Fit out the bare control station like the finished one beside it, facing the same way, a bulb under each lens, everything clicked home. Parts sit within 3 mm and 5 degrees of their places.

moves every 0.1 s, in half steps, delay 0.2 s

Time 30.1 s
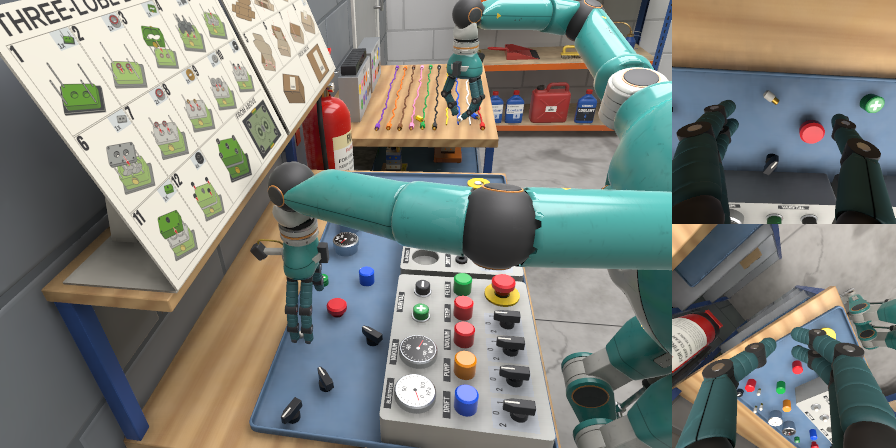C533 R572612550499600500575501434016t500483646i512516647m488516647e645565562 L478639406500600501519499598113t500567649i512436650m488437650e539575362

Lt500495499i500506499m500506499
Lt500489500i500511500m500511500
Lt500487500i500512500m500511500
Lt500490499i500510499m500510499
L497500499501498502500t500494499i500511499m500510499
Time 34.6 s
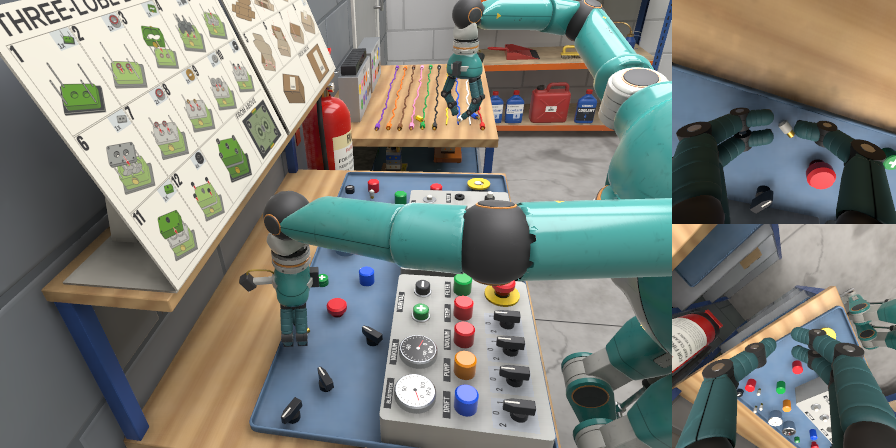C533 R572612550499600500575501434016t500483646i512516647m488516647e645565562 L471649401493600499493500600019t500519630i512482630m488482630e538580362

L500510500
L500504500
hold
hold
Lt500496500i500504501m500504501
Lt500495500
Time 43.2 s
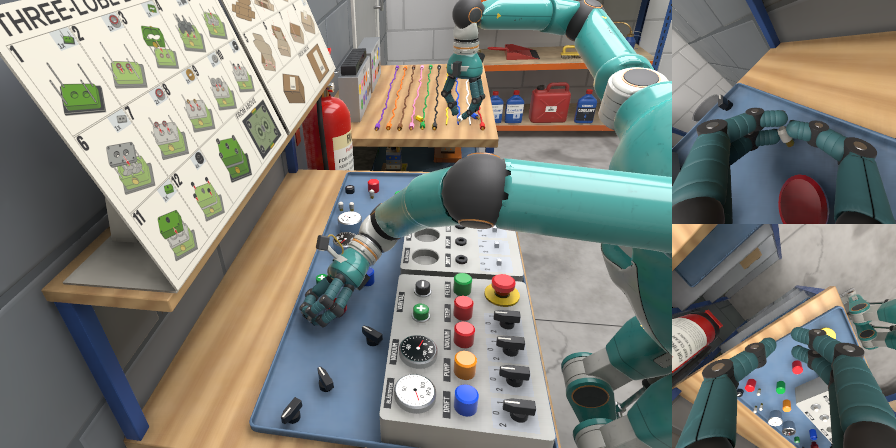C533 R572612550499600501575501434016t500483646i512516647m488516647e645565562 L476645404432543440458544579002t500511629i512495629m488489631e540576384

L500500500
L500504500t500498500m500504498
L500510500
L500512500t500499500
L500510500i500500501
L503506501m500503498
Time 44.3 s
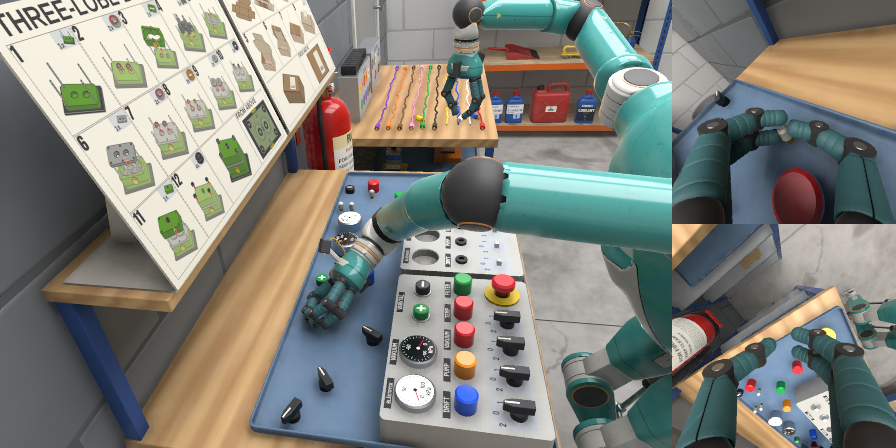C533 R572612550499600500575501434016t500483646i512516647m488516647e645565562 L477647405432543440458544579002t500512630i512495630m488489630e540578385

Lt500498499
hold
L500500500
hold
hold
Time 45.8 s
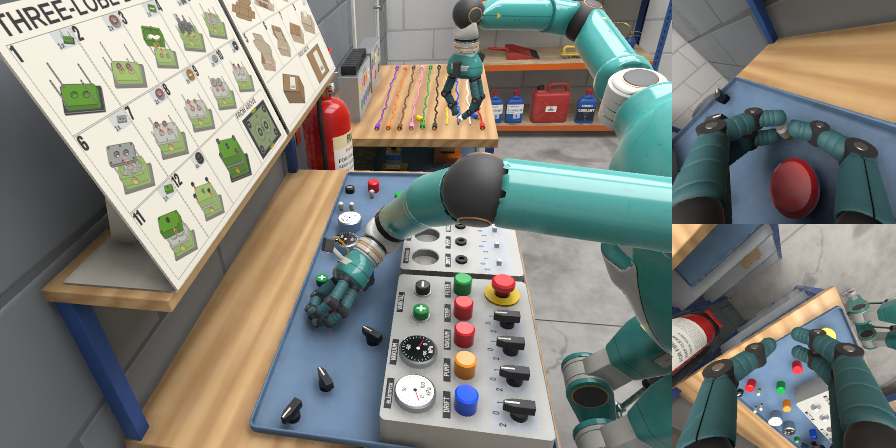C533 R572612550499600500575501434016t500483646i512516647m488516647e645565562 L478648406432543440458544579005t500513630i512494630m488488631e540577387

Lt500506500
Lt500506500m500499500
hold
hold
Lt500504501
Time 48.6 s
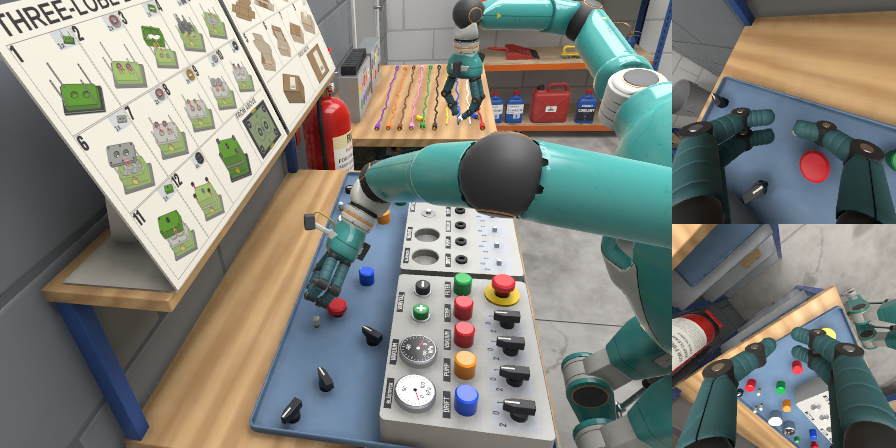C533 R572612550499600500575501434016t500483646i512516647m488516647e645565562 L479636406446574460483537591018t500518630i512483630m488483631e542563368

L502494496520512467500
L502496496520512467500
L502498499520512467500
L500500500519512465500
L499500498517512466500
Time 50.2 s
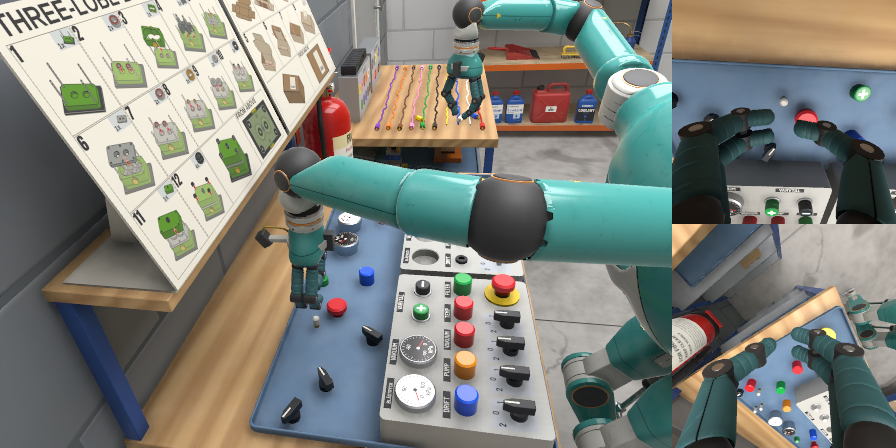C533 R572612550499600500575501434016t500483646i512516647m488516647e645565562 L481634407500600501519499598020t500519631i512482632m488482632e540571360

Lt500542506i500460506m500460506
Lt500529499m500476500
Li500485498m500485498
hold
Lt500502499
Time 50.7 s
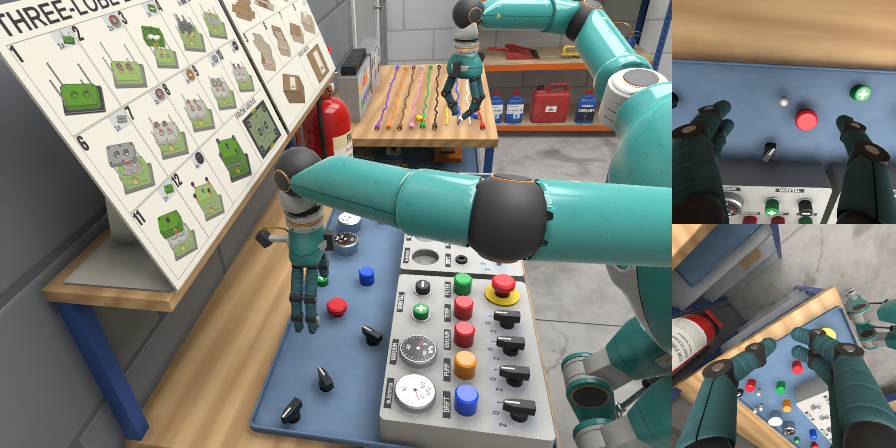C533 R572612550499600500575501434016t500483646i512516647m488516647e645565562 L481634407500600501519499598122t500572647i512432648m488432648e540571360

hold
Lt500489500i500509500m500509500
Lt500487500i500512500m500512500
Lt500488500i500511500m500512500
L500500500500498500500t500492499i500510499m500511499
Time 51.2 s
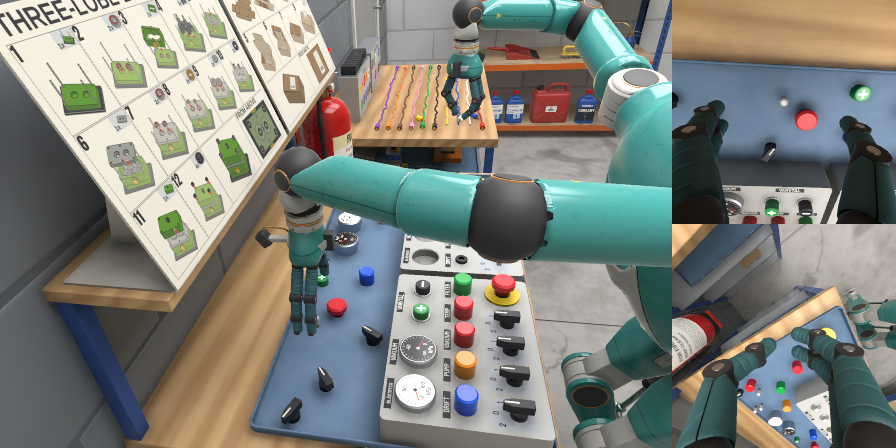C533 R572612550499600500575501434016t500483646i512516647m488516647e645565562 L481634407499600501519499598121t500569646i512430647m488431647e540571360

Lt500494500i500511500m500511500
L500500500500498500500t500495500i500511500m500511500
L500500500500496500500t500495500i500511500m500512500
Lt500494500i500511500m500512500
L498500501500496500500t500493500i500511500m500512500
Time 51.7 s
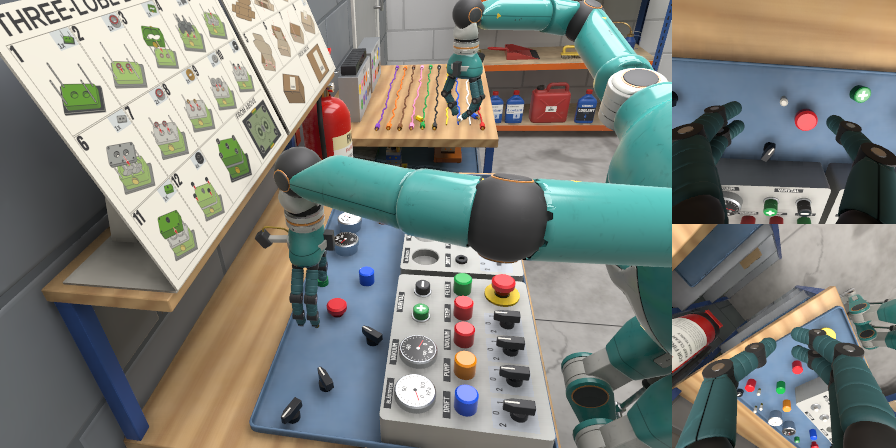C533 R572612550499600500575501434016t500483646i512516647m488516647e645565562 L481634407500600501517499599092t500557646i512447647m488448647e540571360

L498500501500496500500t500492500i500511500m500512500
L500500500500496500500t500491500i500512500m500512500
L500500500500494500500t500491500i500512500m500512500
L498500501500492500500t500491500i500512500m500512500
L498500501500492500500t500491500i500512500m500512500
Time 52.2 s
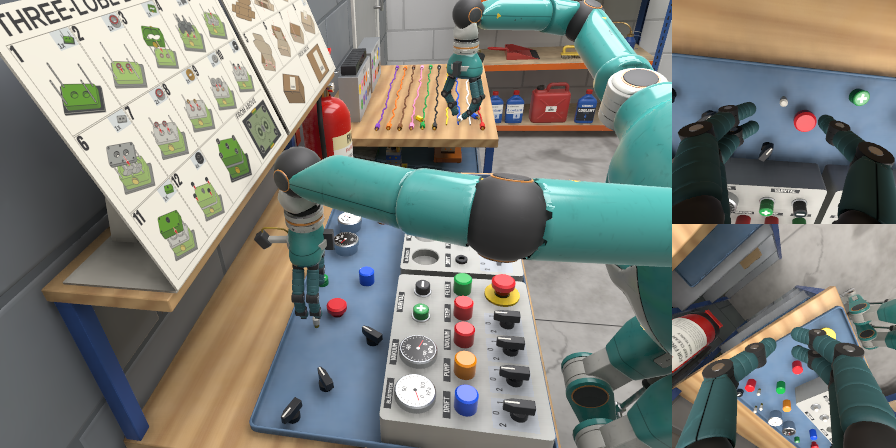C533 R572612550499600500575501434016t500483646i512516647m488516647e645565562 L481634407499600501513499599064t500546646i512463647m488465647e540571360

L500500500500494500500t500488500i500513500m500512500
L500500500500492500500t500488500i500512500m500507500
L498500501500490500500t500488500i500506500m500505500
L498500501500492500500t500487500i500505500m500504500
L498500501500492500500t500493500i500502500m500501500
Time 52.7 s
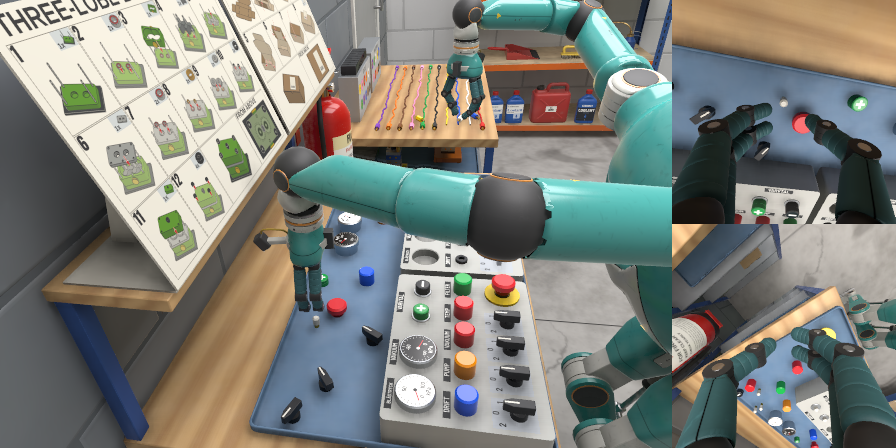C533 R572612550499600500575501434016t500483646i512516647m488516647e645565562 L480634407499600501505499600033t500531646i512480647m488480647e540571361

L498500501500490500500t500498499i500504499m500504499
L498500501500490500500t500496500i500501500m500501500
L498500501500492500500t500497499i500502499m500502499
L501500502500492500500
L501502502499492498500t500497500i500499500m500501500
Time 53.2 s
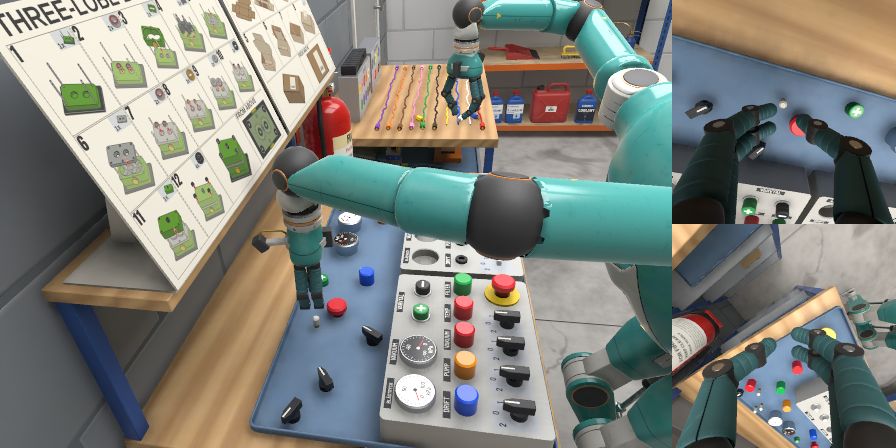C533 R572612550499600500575501434016t500483646i512516647m488516647e645565562 L480634407499600501497499600020t500521645i512484647m488484646e540571361

L498504501500492500500t500498500i500501500
L498506501500494500500t500499500
L500506500498494501500t500499500i500499500m500499500
L500510500i500499500
L498510501500496500500
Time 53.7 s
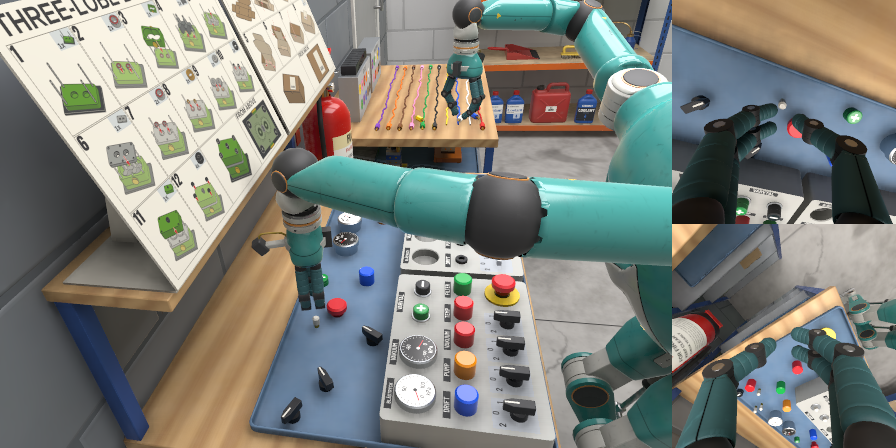C533 R572612550499600500575501434016t500483646i512516647m488516647e645565562 L480635407500600501490499599015t500518645i512485646m488485646e540571362

L498512501500496500500
L500512500500496500500
L500510500500496500500
L500508500
L500508500500498500500
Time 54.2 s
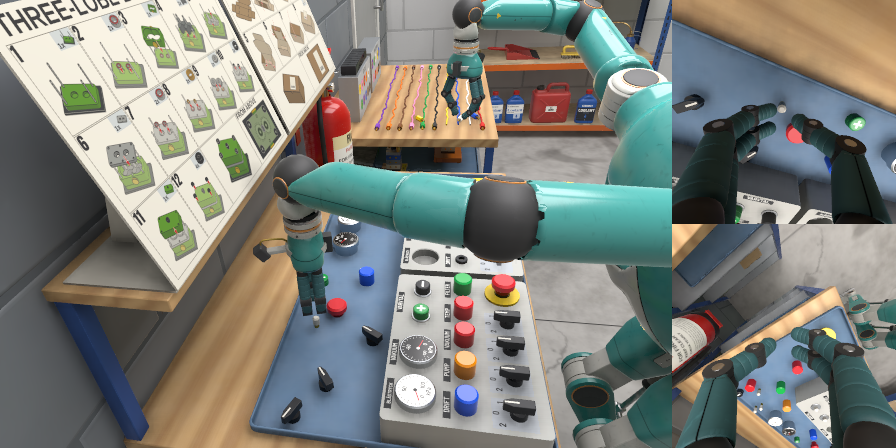C533 R572612550499600500575501434016t500483646i512516647m488516647e645565562 L480638408499600500486500599016t500517645i512484646m488484646e539573362

L500506500
hold
L500502500
hold
L500500500
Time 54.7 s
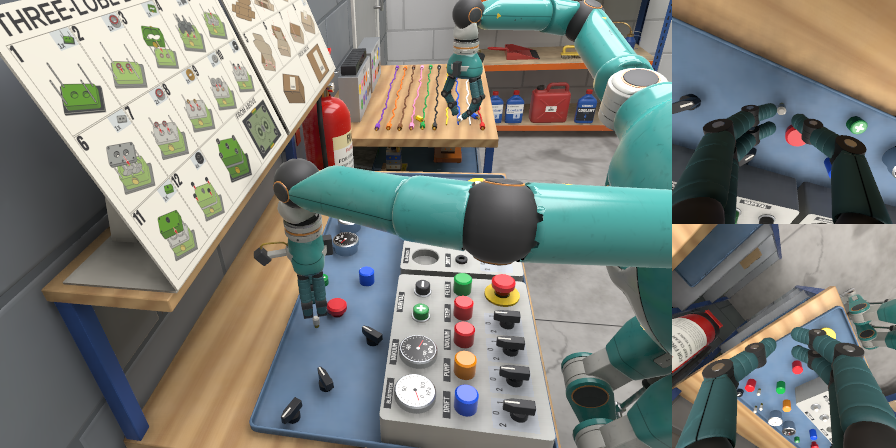C533 R572612550499600500575501434016t500483646i512516647m488516647e645565562 L480639408499600500485500599016t500517645i512484646m488484646e539573362

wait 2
L500514500
L500528500
L500532500502498499500
L500526500t500497500i500504500m500503500
L500516500500500500500t500496500m500504500
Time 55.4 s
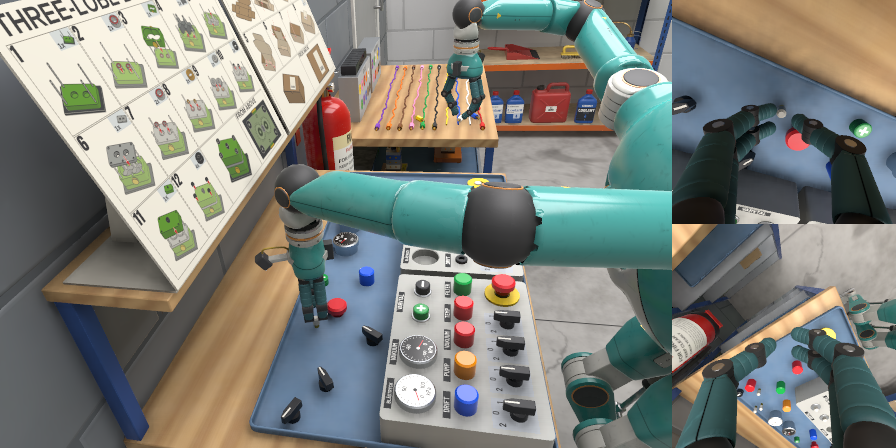C533 R572612550499600500575501434016t500483646i512516647m488516647e645565562 L480642408499600500485500599016t500517645i512484646m488484646e539575362

L500508500t500496500i500504500
Lt500496500i500505500m500504500
L500502500t500496500i500505500m500504500
Lt500496500m500504500
Lt500496500i500505500m500504500
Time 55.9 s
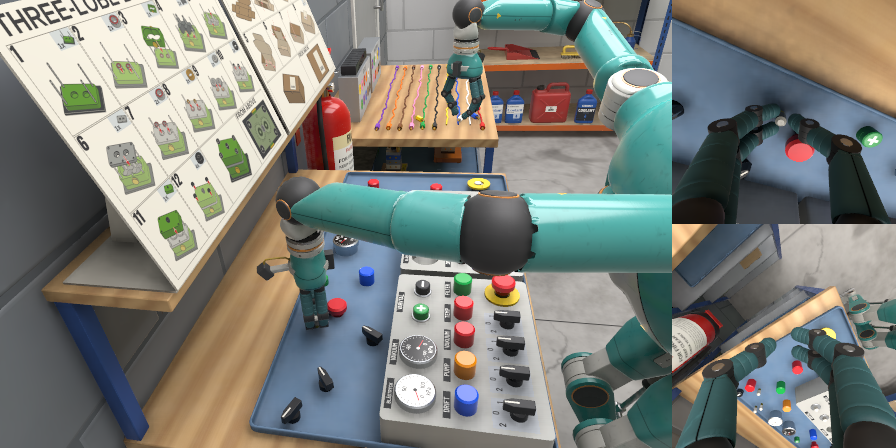C533 R572612550499600500575501434016t500483646i512516647m488516647e645565562 L480646408500600501484499599008t500513645i512488646m488487646e539577362

Lt500501500i500501500m500505500
Lm500505500
Lt500499499i500502499m500501499
Lt500494498i500503499m500501499
L501498502i500503499
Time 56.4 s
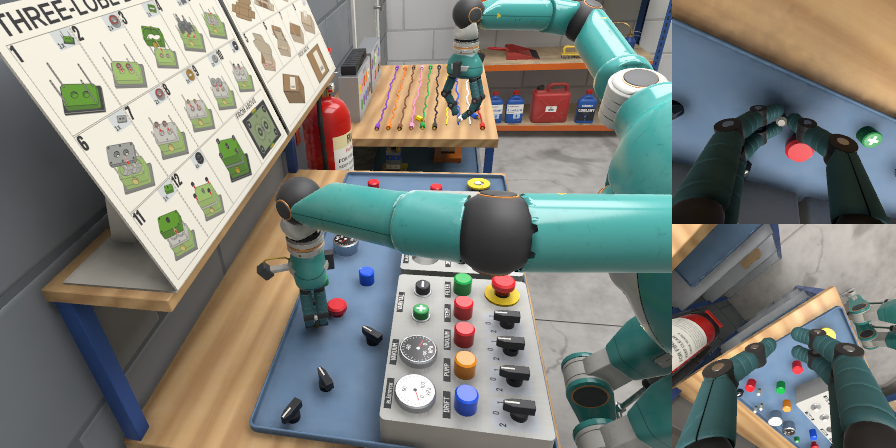C533 R572612550499600500575501434016t500483646i512516647m488516647e645565562 L480646408500600501484499599003t500512646i512492647m488492647e539577362

L508480502
L520456507t500496499m500503499e507462489
L551430519t500497499e514442473
L583418530
L602436534
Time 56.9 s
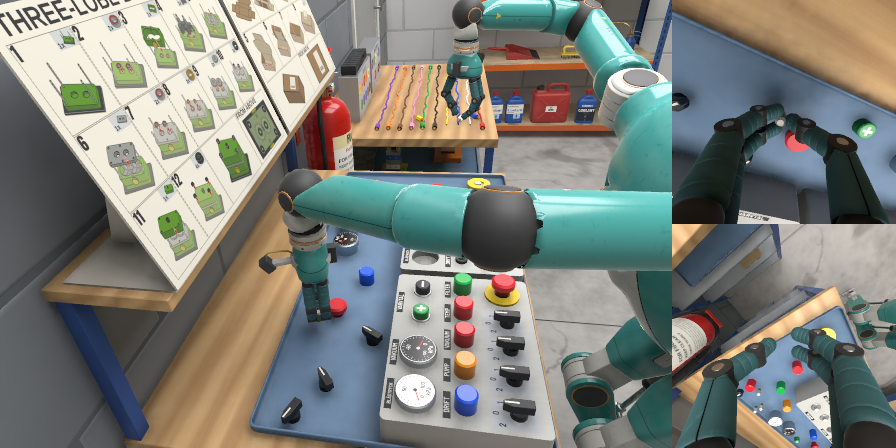C533 R572612550499600500575501434016t500483646i512516647m488516647e645565562 L482642408500600501484499599001t500510645i512492647m488491647e539573361

L612466535502500499500
L614486539
L614496539e515470486
L614500539502500499500
L613500537
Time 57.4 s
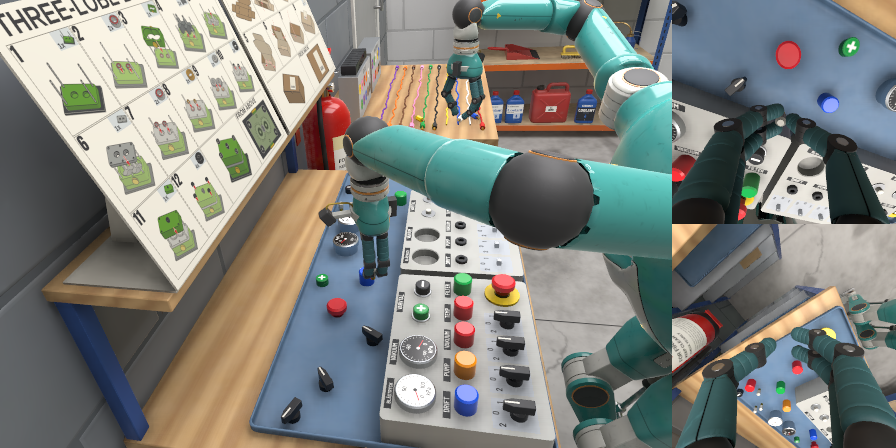C533 R572612550499600500575501434016t500483646i512516647m488516647e645565562 L509628417499600501484499599001t500510645i512492647m488491647e545560351

L611500538502500499500
L606500537
L582500528e503480521
L553500519
L526504508
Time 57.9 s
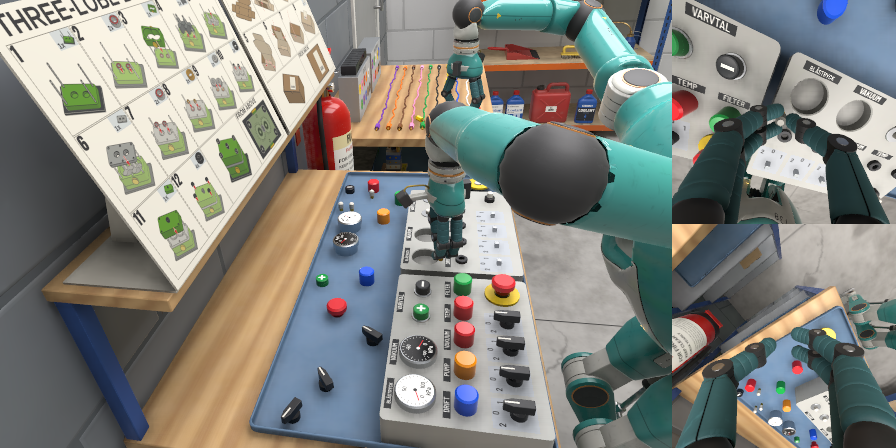C533 R572612550499600500575501434016t500483646i512516647m488516647e645565562 L540628427498600502484498599001t500510645i512492647m488491647e547554353

L507508503
hold
hold
hold
L500502500498500501500
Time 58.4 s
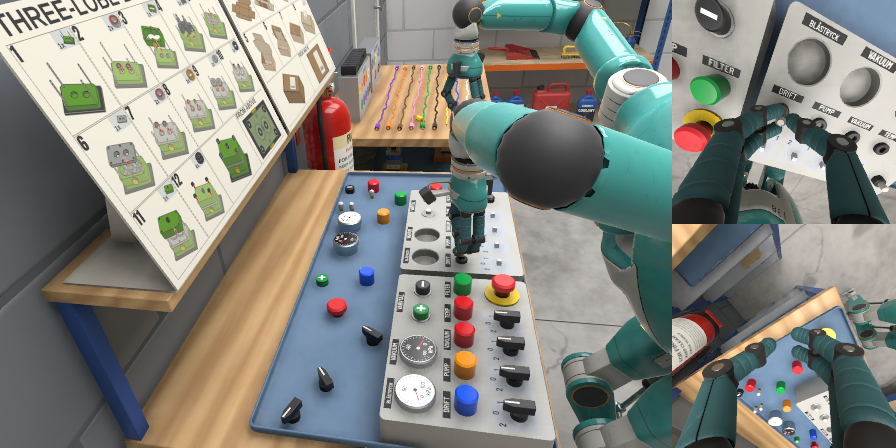C533 R572612550499600500575501434016t500483646i512516647m488516647e645565562 L547629430499600502484498599001t500510645i512492647m488491647e547552356

L500504500495500503500
L501508502
L501510502
L500510500
L500508500
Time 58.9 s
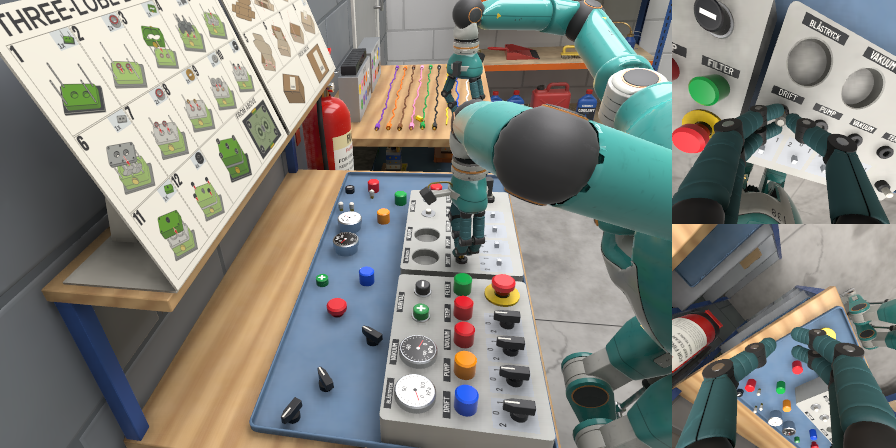C533 R572612551499600500575501434016t500483646i512516647m488516647e645565562 L547630430497600500484500599001t500510645i512492647m488491647e547552358

L500506500
hold
hold
hold
Lt500499499i500501499m500500499
Lt500504500i500496500m500496500
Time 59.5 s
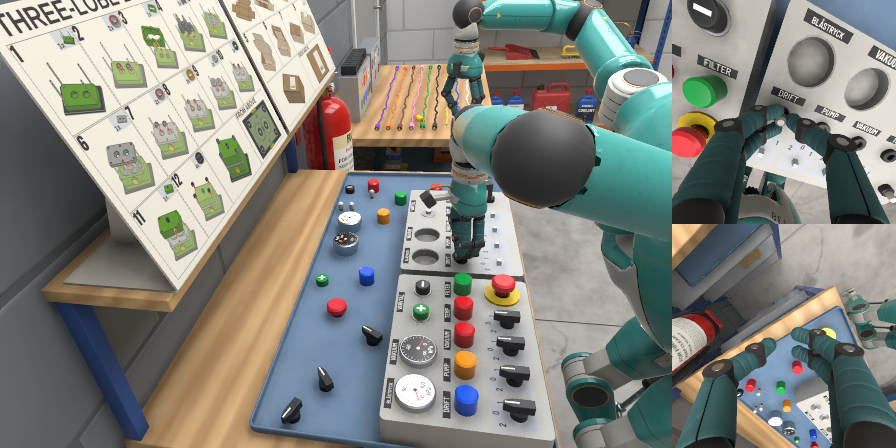C533 R572612550499600500575501434016t500483646i512516647m488516647e645565562 L547631430497600500484500599001t500510645i512492647m488491647e546553358

Lt500507500i500493500m500493500
Lt500507500i500492500
Lm500495500
Lt500502500i500497500m500498500
hold
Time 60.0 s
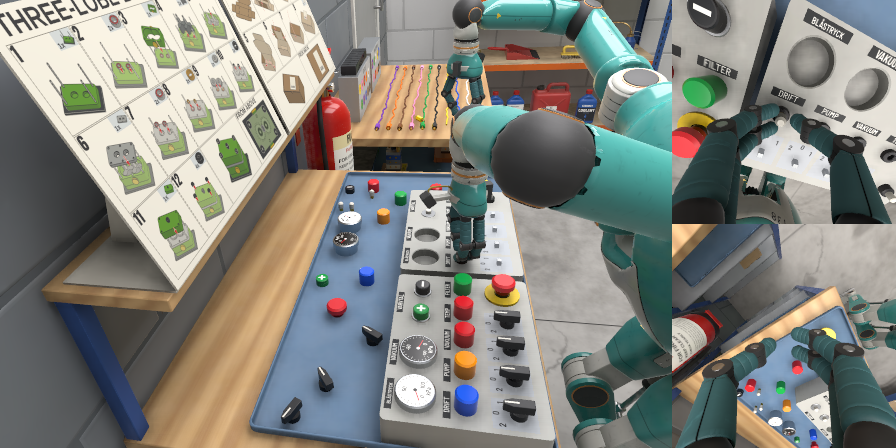C533 R572612550499600500575501434016t500483646i512516647m488516647e645565562 L547631430497600500484500599014t500516645i512486647m488485647e546553358

L500498500
L501486497
L501476495
L502480487501500497500
L502488480
L504496479501500497500
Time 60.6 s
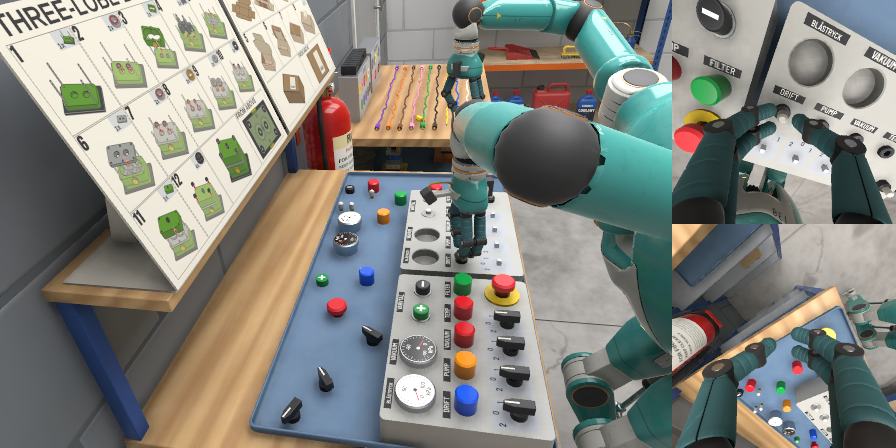C533 R572612550499600500575501434016t500483646i512516647m488516647e645565562 L548629429497600500484500599016t500517645i512484647m488484647e547552357

L502500485
L501504490
L500508496
L500514500
L500522500499500498500
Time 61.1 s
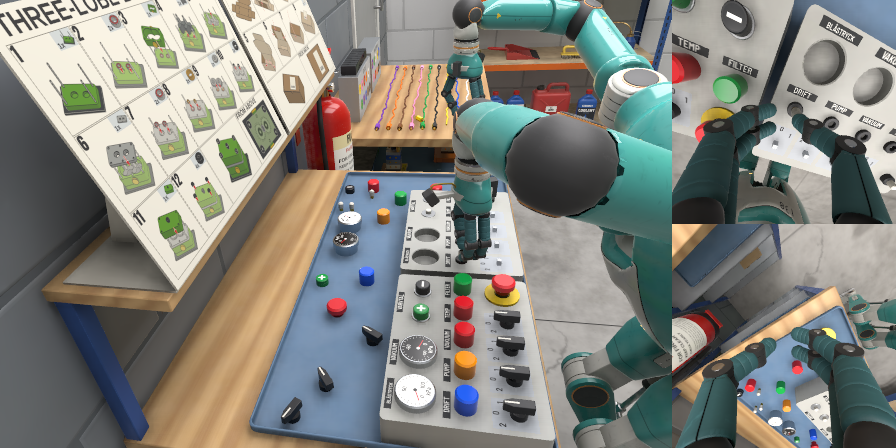C533 R572612550499600500575501434016t500483646i512516647m488516647e645565562 L548628425499600501484499599016t500517645i512484647m488484647e548552352

L501528497
L501532495t500503502
L500532493t500504504
Lt500507505
Lt500508506
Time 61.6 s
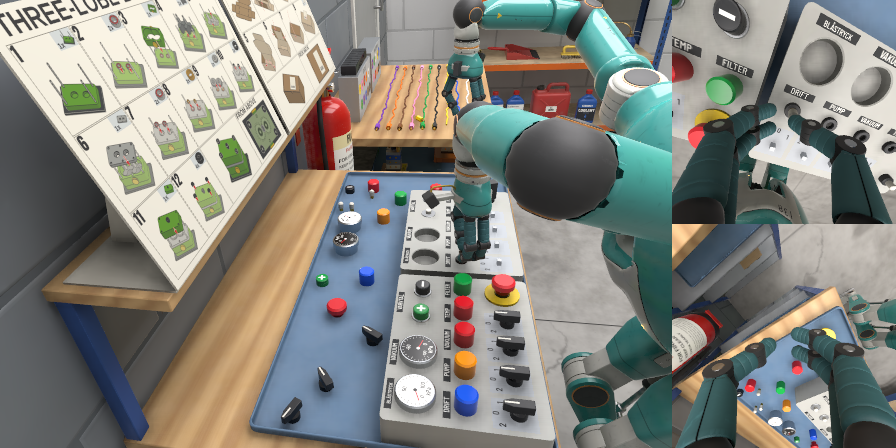C533 R572612551499600500575501434016t500483646i512516647m488516647e645565562 L548629426498600503485497599011t500512642i512484647m488484647e548553352

Lt500510506
L501526490t500511506
L501510490t500512506e500496504
L498494492t500517506i500496500m500496500e503490505
L482494501t500522504i500491500m500491500e499496510
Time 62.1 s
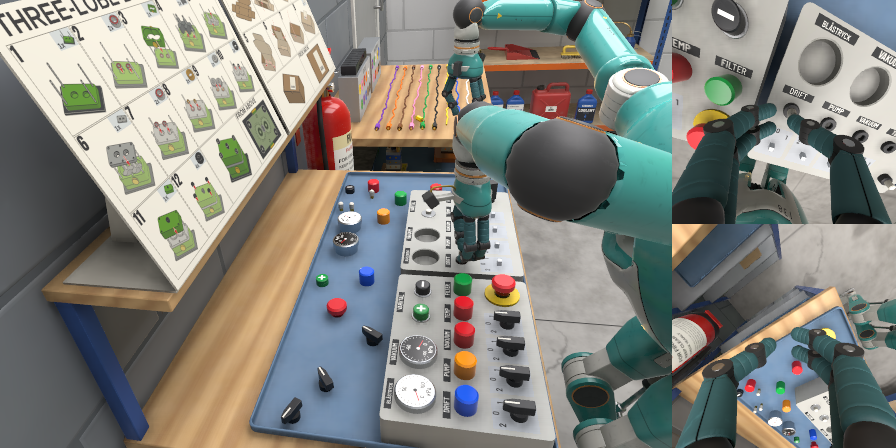C533 R572612550499600500575501434016t500483646i512516647m488516647e645565562 L548628426498600503485497599011t500513643i512484647m488484647e548553351

L462498511t500515501
L431498518t500501498
L405498524t500494497
L394504526
L390512526t500496498e484522547
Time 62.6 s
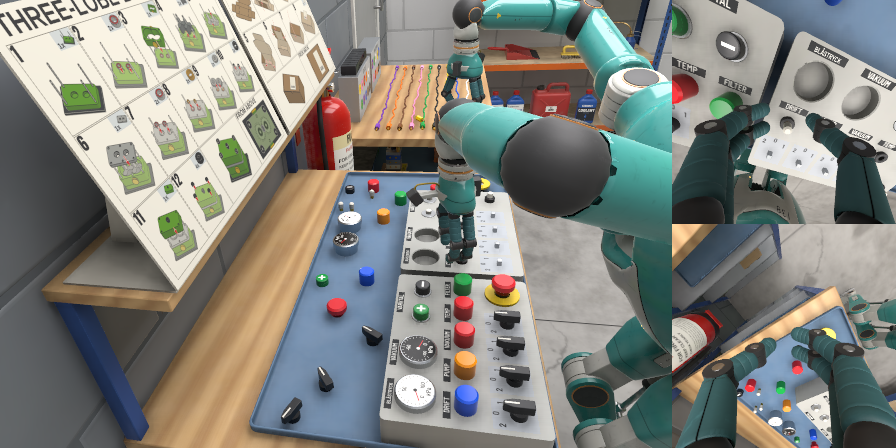C533 R572612550499600501575501434016t500483646i512516647m488516647e645565562 L539627427500600501484499599040t500533648i512476647m488476647e547554354

L392532525e481534553
L399550526e481546553
L422552518e483548545
L449540512e489536532
L475522505e496516516
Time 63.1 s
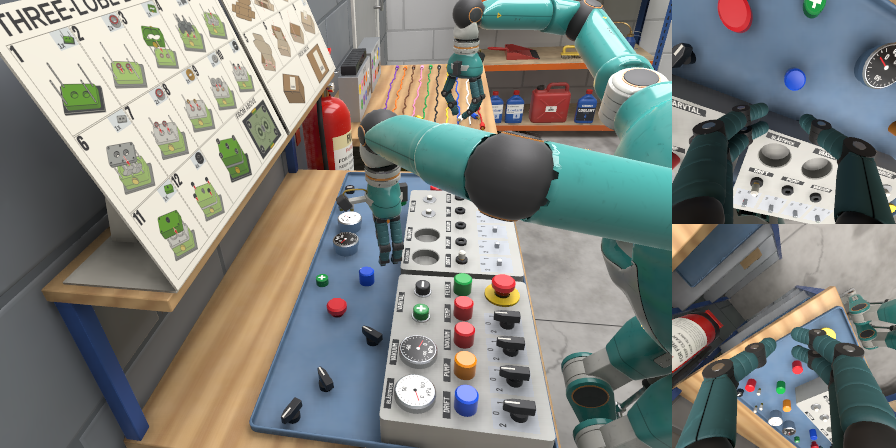C533 R572611550499600501575501434016t500483646i512516647m488516647e646565562 L511633435501600500484500599034t500526645i512475647m488475647e542563367

hold
hold
hold
L500514500
L501526502
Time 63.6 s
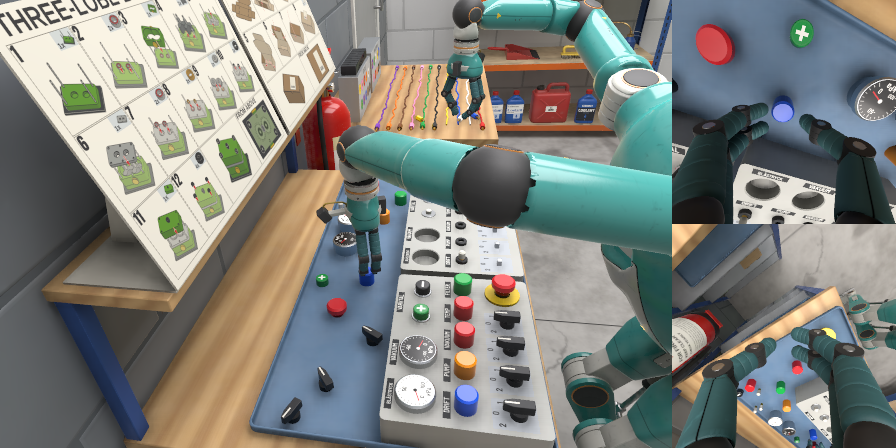C533 R572612550499600501575501434016t500483646i512516647m488516647e645565562 L504639436500600500484500599034t500526645i512475647m488475647e540568372

L503530501
L500524500t500496500i500505500m500504500
L500516500m500505500
L500510500t500496500i500505500m500505500
Lt500496500i500505500m500505500
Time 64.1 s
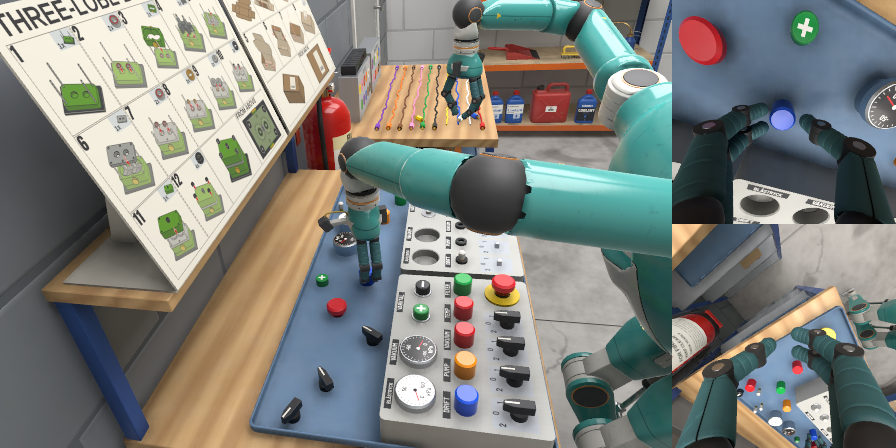C533 R572612550499600500575501434016t500483646i512516647m488516647e645565562 L504644436500600501484499599033t500526645i512475647m488475647e540570372

Lt500496500i500505500m500505500
Lt500498500i500505500m500505500
Li500502499m500501499
Lt500495498i500503498m500503498
Lt500491497i500505498m500505498
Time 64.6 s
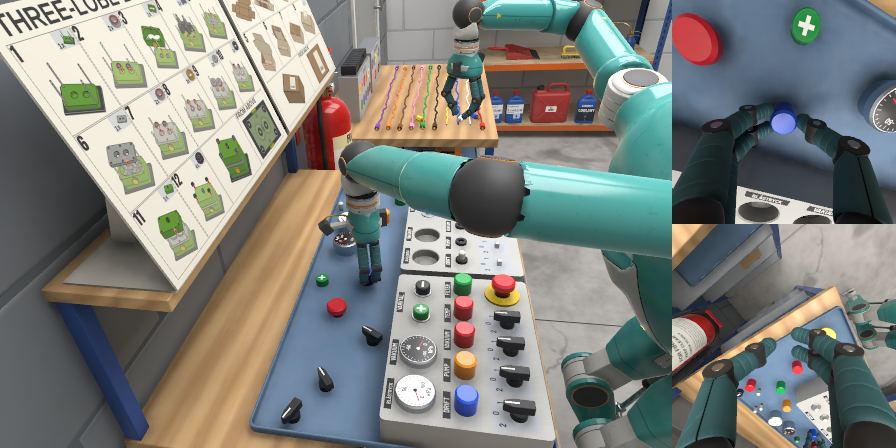C533 R572612550499600500575501434016t500483646i512516647m488516647e645565562 L504646436500600501484499599023t500522646i512482647m488482647e539571372

Li500506498m500506498
Lt500491497
L500496500i500507498
L502478499
L511452498
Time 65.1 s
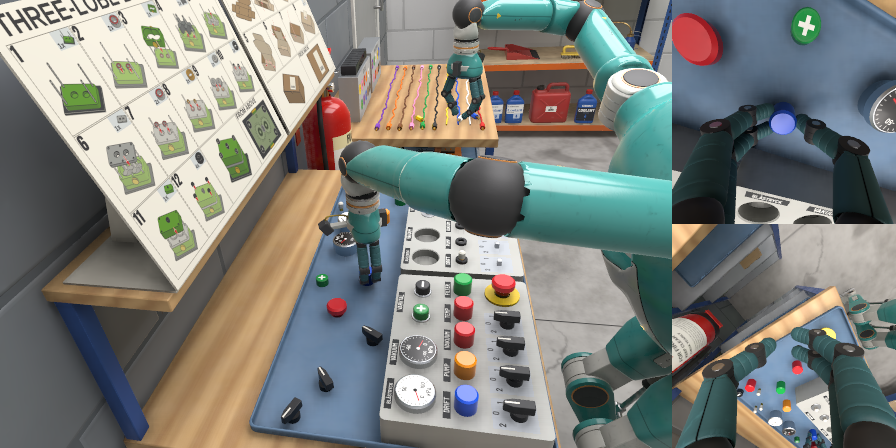C533 R572612550499600500575501434016t500483646i512516647m488516647e645565562 L504646436500600501484499599021t500520645i512481646m488482646e539571372

L539422495
L573406489501500502500
L602422483
L620450482e526446450
L626478481502500499500e525454457
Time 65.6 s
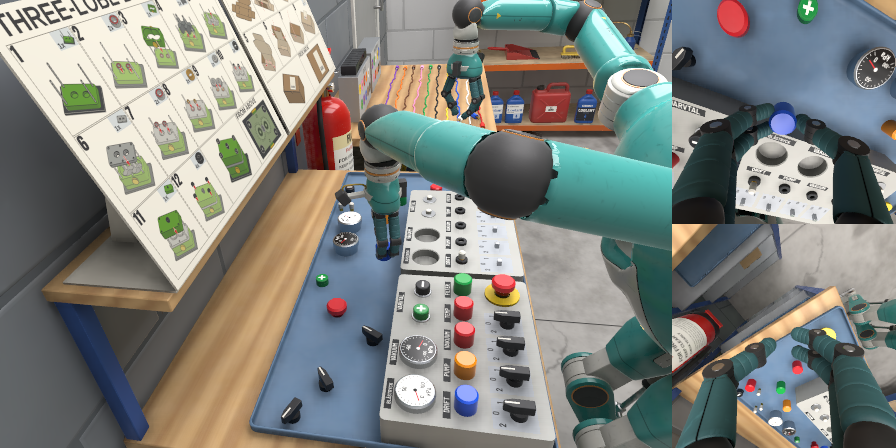C533 R572612550499600500575501434016t500483646i512516647m488516647e645565562 L515628434499600501484499599021t500520645i512482646m488482646e542561366

L622496483e521468464
L596502485500498500500
L564502490
L533506497
L512508500
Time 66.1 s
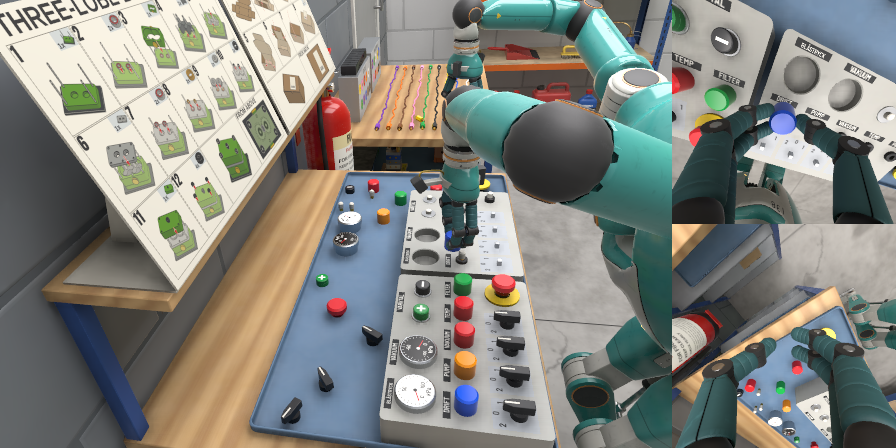C533 R572612550499600500575501434016t500483646i512516647m488516647e645565562 L545623429497600502484498599021t500520645i512482646m488482646e548550355

hold
hold
hold
L500502500498500497500
L499506498
L498514501497502499500
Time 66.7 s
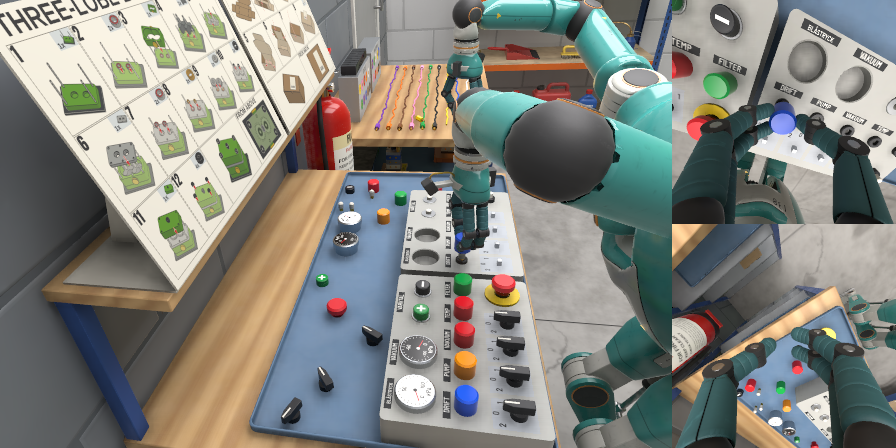C533 R572612550499600500575501434016t500483646i512516647m488516647e645565562 L548624429498600502484498599021t500520645i512482646m488482646e548550355

L500520500
L500520500
L500520500
L500518500
L500514500
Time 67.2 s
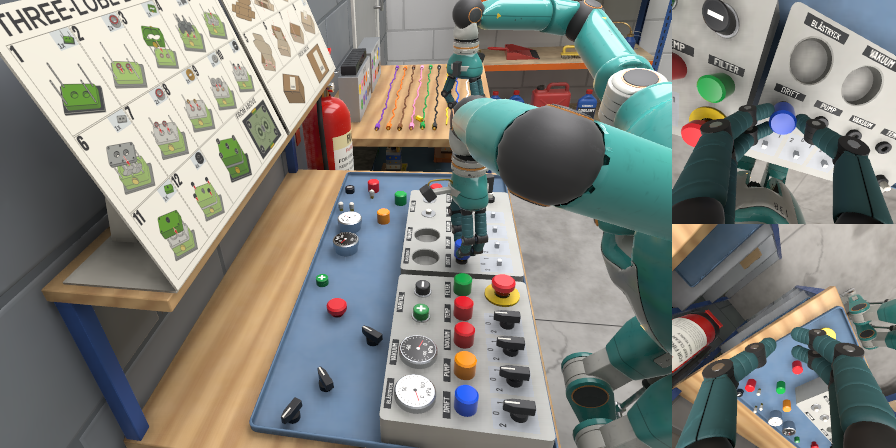C533 R572612550499600500575501434016t500483646i512516647m488516647e645565562 L548628429499600500485500599021t500520645i512482646m488482646e547552356

L500508500
hold
hold
L500504500t500483493i500514495m500513495
L500508500t500472486i500523490m500523491
L500514500t500465480i500529486m500528487
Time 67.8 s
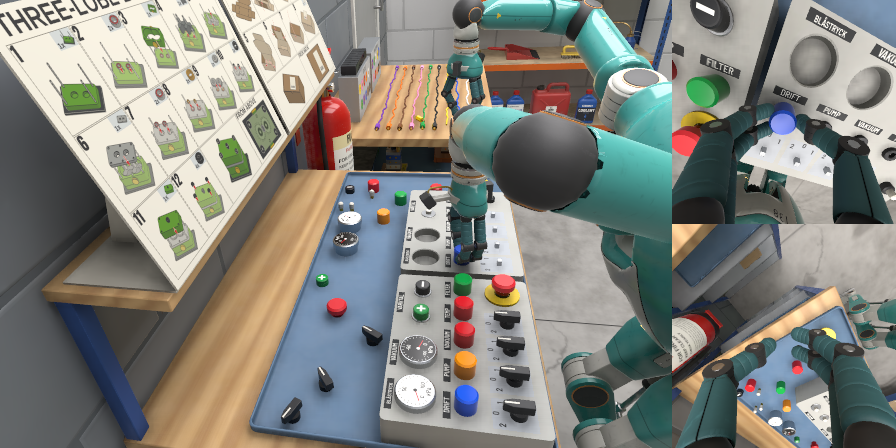C533 R572612550499600500575501434016t500483646i512516647m488516647e645565562 L548631429499600500485500599021t500520645i512482646m488482646e546553357

L500520500m500528487
L502526499
L501532497
hold
hold
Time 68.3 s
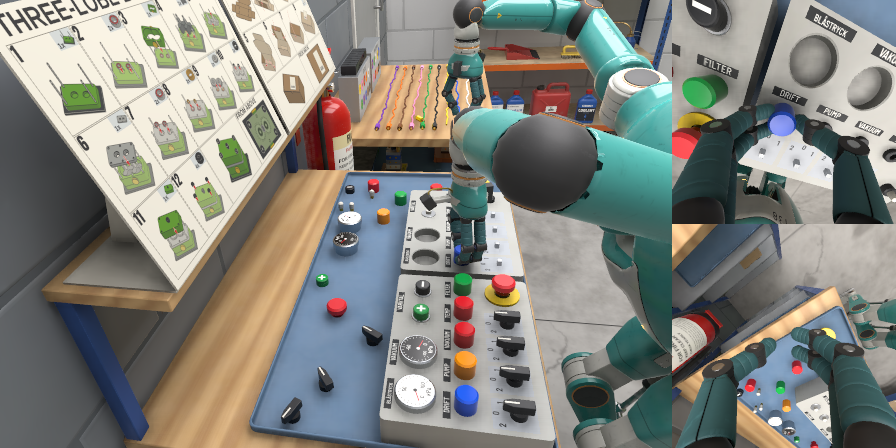C533 R572612550499600501575501434016t500483646i512516647m488516647e645565562 L548632429498600500485499599018t500518644i512482646m488483645e546554357

L501514497t500474487i500522491m500521491
L501500497t500491497i500508498m500508498
L500498500t500501500i500499500m500499500
L500496500t500501500i500498500m500498500
L500482500t500502500i500497500m500497500e506486499
L499464498t500502500e512476493
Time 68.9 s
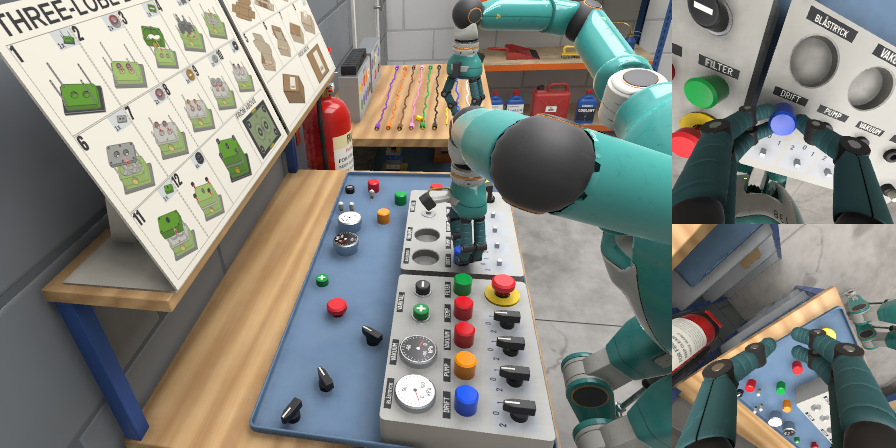C533 R572612550499600500575501434016t500483646i512516647m488516647e645565562 L548632429499600500485500599021t500520644i512482646m488482646e546554357

L490454492500498500500i500498500m500498500
L479456480500496500500i500497500m500497500
L455472459502492499500t500502500
L432492438500486500500t500498501i500503501m500503501
L421502426500480500500m500503501
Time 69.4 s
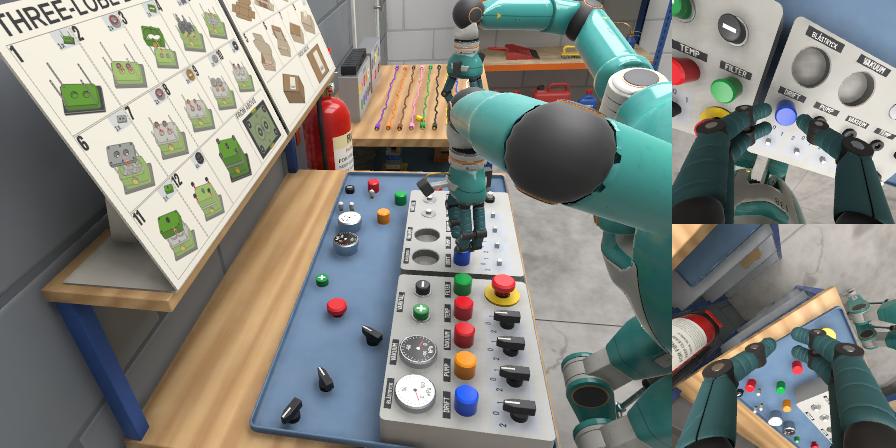C533 R572612551499600500575501434016t500483646i512516647m488516647e645565562 L545623427499600500483500599027t500523644i512478646m488478646e549550353

L417502424500476500500t500497501m500504501
L417500424500472500500t500497499i500503499m500502499e514512457
L417502424500468500500t500489496i500509497m500509497e513508464
L415500425500464500500t500499500i500501500m500501500
L414500423500462500500
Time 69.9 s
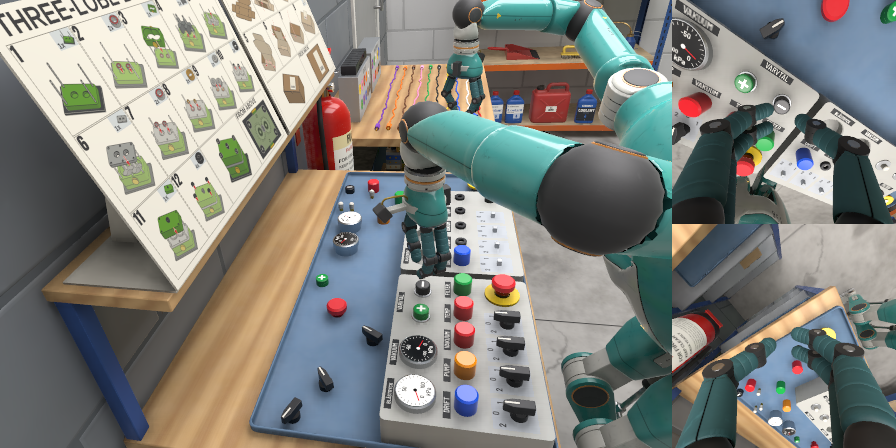C533 R572612550499600500575501434016t500483646i512516647m488516647e645565562 L524622408500600501464499593022t500520645i512481647m488481647e552554338

L416502422498462501500
L417502424498464501500
L417500424500466500500
L417504424500468500500
L417520424498472501500e484516519
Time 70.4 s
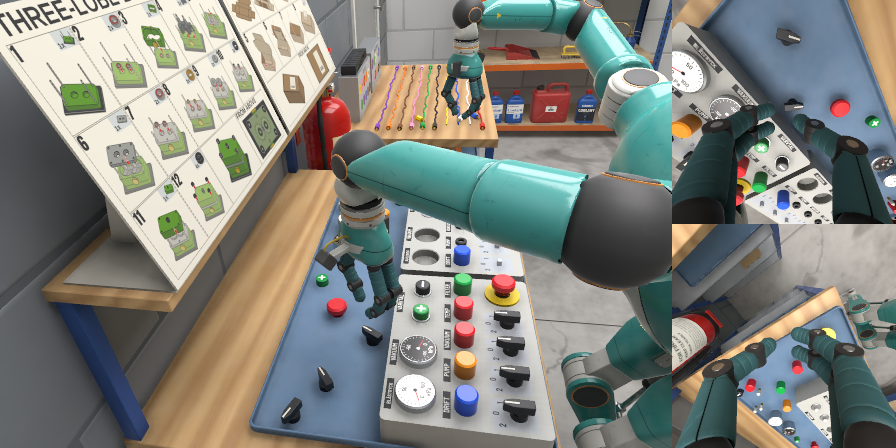C533 R572612550499600500575501434016t500483646i512516647m488516647e646565562 L500622387500600501434499575019t500519645i512482647m488482647e553558333

L418538425498478501500e474530527
L425556433499484503500e472544526
L438570444499488503500
L461560465
L483542487498498501500
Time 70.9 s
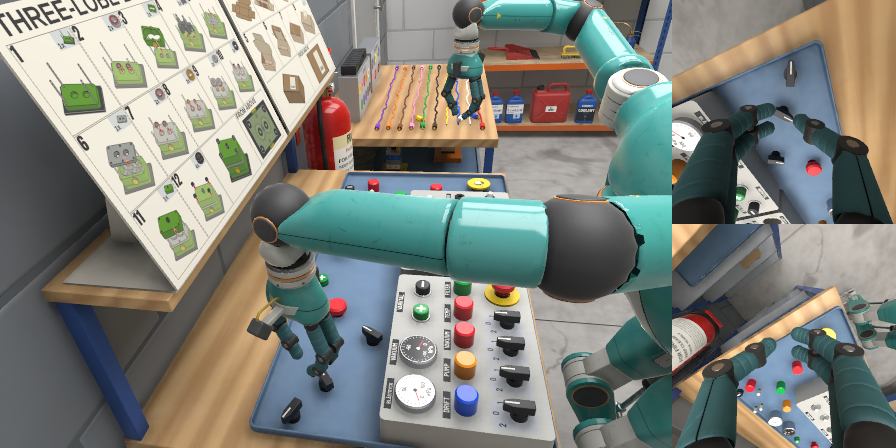C533 R572612550499600501575501434016t500483646i512516647m488516647e646565562 L478630367500600501418500557020t500519645i512482647m488482647e547566338

L495520499
hold
hold
hold
L502512499
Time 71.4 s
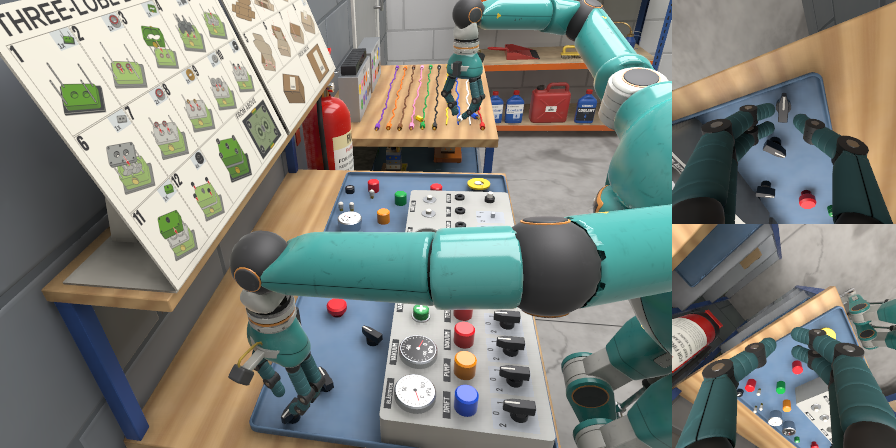C533 R572612550499600500575501434016t500483646i512516647m488516647e646565562 L473639362500600500416500554020t500519645i512482647m488482647e544573341

L502524499500502500500
L502528499
L500524500t500497500i500505500m500504500
L500516500t500496500m500505500
L500508500t500496500i500506500m500505500
